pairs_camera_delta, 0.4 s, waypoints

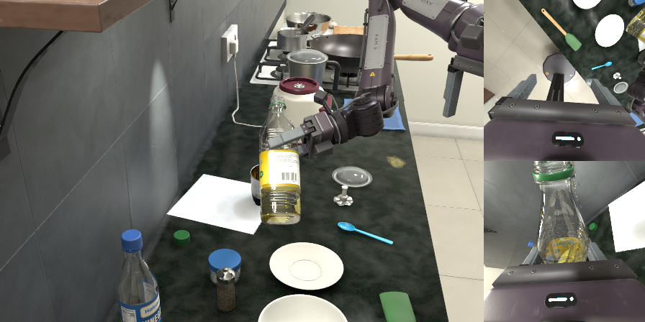R 67 -19 1106, -93 35 -9, 7 40 91, 73. L 365 -60 805, 0 88 48, -56 -39 73, 110. Camera 1635, 0 -88 -48

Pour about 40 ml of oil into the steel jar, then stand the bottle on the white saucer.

R: position x=+6 y=-16 z=-32 rotation rx=+14.0 ry=-6.9 rz=+0.1 grip=-5 | L: position x=+0 y=+0 z=+0 rotation rx=+0.0 ry=-0.1 rz=+0.1
